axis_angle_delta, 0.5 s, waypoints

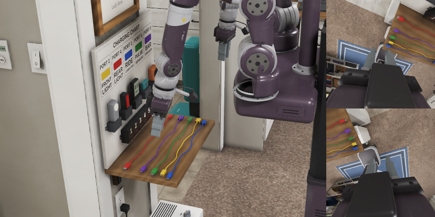R 327 -350 233, 10 -1 -100, -11 -99 0, 30. L 372 262 216, 19 4 -98, 16 -99 -1, 31. Base. Camera -161 1501 983, 34 -82 -46, -93 -36 -4

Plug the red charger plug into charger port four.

right position: 2.3 0.6 -10.3; rotation: -0.12 -0.77 -0.63 5.3
left position: 6.2 -3.1 -9.9; rotation: 0.15 -0.42 0.89 27.3
base: 0.0 0.0 0.0
